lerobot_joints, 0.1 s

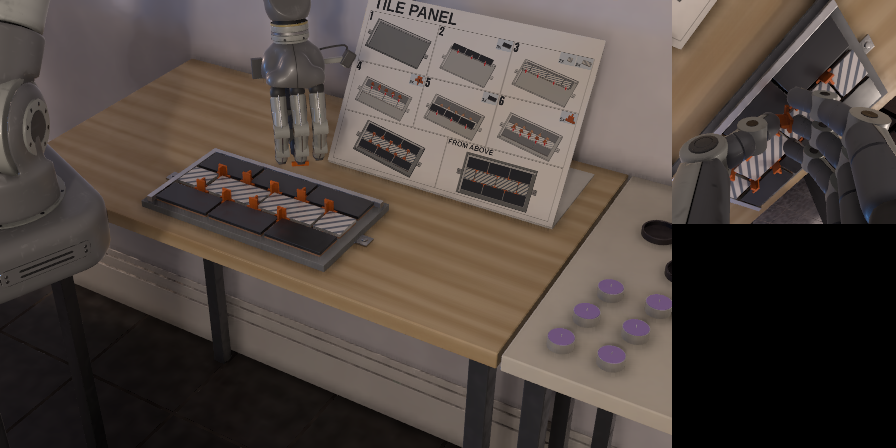R joints -44 40 -41 106 2 60 98, 550 61 97, -10 -21 -97, -44 -87 23, 9, tips 0 -16 175, 30 12 177, 0 16 178, -30 11 177. Torso joints 744. Base. Camera -239 -1129 906, 49 67 -56, 80 -60 -2
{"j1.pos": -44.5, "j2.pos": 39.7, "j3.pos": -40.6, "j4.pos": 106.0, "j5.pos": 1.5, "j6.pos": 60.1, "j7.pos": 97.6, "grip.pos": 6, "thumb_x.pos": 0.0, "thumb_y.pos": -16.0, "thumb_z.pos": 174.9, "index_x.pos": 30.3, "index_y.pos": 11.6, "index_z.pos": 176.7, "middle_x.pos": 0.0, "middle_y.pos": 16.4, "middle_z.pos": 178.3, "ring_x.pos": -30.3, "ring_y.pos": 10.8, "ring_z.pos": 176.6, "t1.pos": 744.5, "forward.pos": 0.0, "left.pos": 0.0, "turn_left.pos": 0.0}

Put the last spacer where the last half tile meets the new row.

{"j1.pos": -41.1, "j2.pos": 39.4, "j3.pos": -44.6, "j4.pos": 110.1, "j5.pos": 6.6, "j6.pos": 60.8, "j7.pos": 104.7, "grip.pos": 0, "thumb_x.pos": 0.0, "thumb_y.pos": -11.5, "thumb_z.pos": 173.3, "index_x.pos": 30.3, "index_y.pos": 12.1, "index_z.pos": 176.9, "middle_x.pos": 0.0, "middle_y.pos": 11.0, "middle_z.pos": 176.1, "ring_x.pos": -30.3, "ring_y.pos": 11.3, "ring_z.pos": 176.9, "t1.pos": 744.4, "forward.pos": 0.2, "left.pos": 0.0, "turn_left.pos": 0.0}
